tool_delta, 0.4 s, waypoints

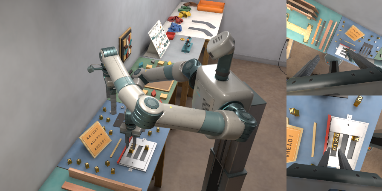R -42 1293 1280, 0 100 0, 96 0 -29, 32. L -132 815 1095, 0 100 0, -26 0 96, 128. Base. Camera 1359, 2 57 82, 100 -3 0

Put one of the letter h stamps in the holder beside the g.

R460469490500500443504 L500500500500500500500 B500500500
